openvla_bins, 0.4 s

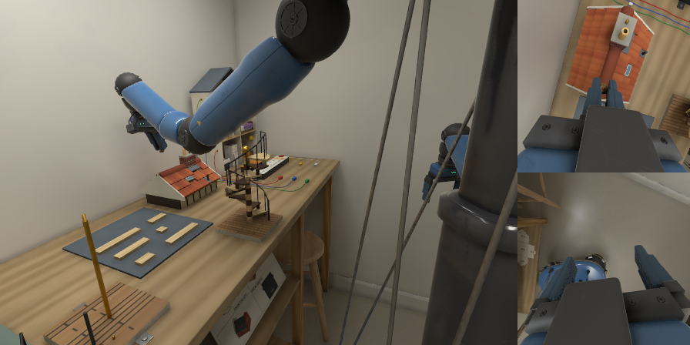R 627 82 981, 8 88 46, 99 -10 2, 94. L -339 -93 985, 18 72 67, 95 5 -32, 12. Base. Camera 1235, -4 -95 -31

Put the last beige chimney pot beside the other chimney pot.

128 128 128 128 128 128 255 164 102 184 130 146 134 0 128 128 128
